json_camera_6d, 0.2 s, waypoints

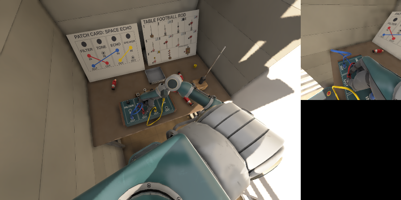R -35 62 596, -20 87 46, -93 -31 18, 1, tips 16 36 124, 17 60 126, 7 45 62, -10 43 55, -22 42 51. Head -30 63. Camera 1397, 0 -45 -89
{"arm": {"position": [-0.035, 0.062, 0.596], "rotation": [-0.296, 0.389, -0.872, -0.933, -0.313, 0.178], "gripper": 0.001, "thumb": [0.016, 0.036, 0.124], "index": [0.017, 0.060, 0.126], "middle": [0.007, 0.045, 0.062], "ring": [-0.010, 0.043, 0.055], "little": [-0.022, 0.042, 0.051]}, "head": [-0.522, 1.098]}

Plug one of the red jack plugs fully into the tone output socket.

{"arm": {"position": [-0.035, 0.064, 0.601], "rotation": [-0.296, 0.387, -0.873, -0.933, -0.313, 0.177], "gripper": 0.000, "thumb": [0.017, 0.052, 0.119], "index": [0.019, 0.042, 0.119], "middle": [0.007, 0.045, 0.063], "ring": [-0.010, 0.042, 0.057], "little": [-0.022, 0.041, 0.051]}, "head": [-0.521, 1.098]}
